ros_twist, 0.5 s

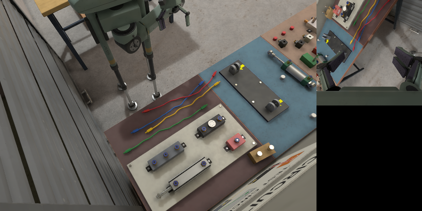R 377 217 239, 56 -4 -83, -59 -72 -37, 120. Base. Camera 1074 -61 960, -44 8 -90, 35 93 -9

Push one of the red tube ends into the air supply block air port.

twist: {linear: {x: 0.000, y: 0.000, z: 0.000}, angular: {x: 0.00, y: 0.00, z: 0.00}}
gripper: {position: 0.120}
cmd_vel: {linear: {x: -0.074, y: 0.142}, angular: {z: -0.037}}
